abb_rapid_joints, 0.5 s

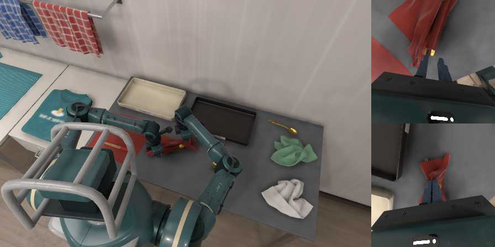R joints 67 15 -73 76 -114 95 113, 511 -51 62, 0 -1 -100, -83 -56 0, 1. L joints 82 25 -102 104 79 -77 34, 399 56 43, 0 0 -100, -73 -68 0, 24. Torso joints 444. Base. Camera -62 -287 1122, 52 21 -83, 34 -94 -3
T_ROB_R: MoveAbsJ [67.2,15.0,-73.5,76.3,-114.4,94.5,113.1], vmax, fine, tool0;
T_ROB_R: g_MoveTo 1.5;
T_ROB_L: MoveAbsJ [81.7,24.7,-102.0,103.9,78.7,-77.0,34.4], vmax, fine, tool0;
T_ROB_L: g_MoveTo 24.0;
Set_torso [444.1];
Set_base [0.0,0.0,0.0];

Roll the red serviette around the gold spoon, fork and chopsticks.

T_ROB_R: MoveAbsJ [67.2,14.9,-73.5,76.2,-114.4,94.5,113.1], vmax, fine, tool0;
T_ROB_R: g_MoveTo 2.7;
T_ROB_L: MoveAbsJ [78.8,23.8,-103.4,101.6,75.9,-74.8,34.1], vmax, fine, tool0;
Set_base [0.1,-0.1,0.0];
